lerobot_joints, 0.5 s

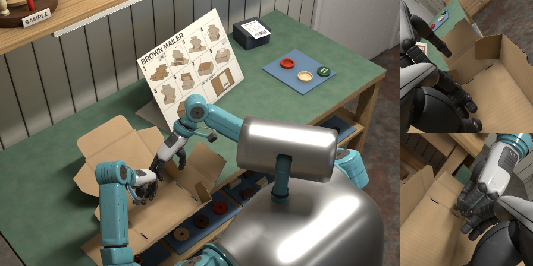R joints 67 12 -38 86 67 -92 -32, 542 -28 908, 0 0 -100, 14 99 0, 56, tips 15 11 125, 21 83 125, 4 82 125. L joints 55 16 -28 97 61 -96 -32, 524 80 883, 1 0 -100, -22 98 0, 9, tips 15 -35 124, 21 -59 125, 4 -59 125. Torso joints 227. Base. Camera -405 668 2197, 55 -47 -69, -66 -75 -1
{"right_j1.pos": 66.6, "right_j2.pos": 12.3, "right_j3.pos": -37.7, "right_j4.pos": 86.0, "right_j5.pos": 66.8, "right_j6.pos": -91.7, "right_j7.pos": -31.6, "right_grip.pos": 58, "right_thumb_x.pos": 15.2, "right_thumb_y.pos": 11.2, "right_thumb_z.pos": 124.7, "right_index_x.pos": 21.1, "right_index_y.pos": 82.5, "right_index_z.pos": 125.4, "right_middle_x.pos": 4.2, "right_middle_y.pos": 82.1, "right_middle_z.pos": 125.3, "left_j1.pos": 55.2, "left_j2.pos": 16.0, "left_j3.pos": -27.7, "left_j4.pos": 96.8, "left_j5.pos": 61.3, "left_j6.pos": -96.3, "left_j7.pos": -32.3, "left_grip.pos": 9, "left_thumb_x.pos": 15.4, "left_thumb_y.pos": -35.0, "left_thumb_z.pos": 124.1, "left_index_x.pos": 21.1, "left_index_y.pos": -59.0, "left_index_z.pos": 125.3, "left_middle_x.pos": 4.0, "left_middle_y.pos": -59.0, "left_middle_z.pos": 125.3, "t1.pos": 226.6, "forward.pos": 0.0, "left.pos": 0.0, "turn_left.pos": 0.0}

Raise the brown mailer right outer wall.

{"right_j1.pos": 61.6, "right_j2.pos": 10.9, "right_j3.pos": -45.5, "right_j4.pos": 78.5, "right_j5.pos": 64.1, "right_j6.pos": -80.4, "right_j7.pos": -37.7, "right_grip.pos": 59, "right_thumb_x.pos": 15.0, "right_thumb_y.pos": 10.7, "right_thumb_z.pos": 124.7, "right_index_x.pos": 21.1, "right_index_y.pos": 82.7, "right_index_z.pos": 125.4, "right_middle_x.pos": 4.2, "right_middle_y.pos": 81.9, "right_middle_z.pos": 125.3, "left_j1.pos": 44.7, "left_j2.pos": 30.0, "left_j3.pos": -19.7, "left_j4.pos": 120.3, "left_j5.pos": 72.1, "left_j6.pos": -98.5, "left_j7.pos": -24.8, "left_grip.pos": 10, "left_thumb_x.pos": 15.4, "left_thumb_y.pos": -34.8, "left_thumb_z.pos": 124.1, "left_index_x.pos": 21.1, "left_index_y.pos": -58.3, "left_index_z.pos": 125.6, "left_middle_x.pos": 4.0, "left_middle_y.pos": -58.9, "left_middle_z.pos": 125.3, "t1.pos": 226.7, "forward.pos": -0.1, "left.pos": 0.0, "turn_left.pos": 0.0}
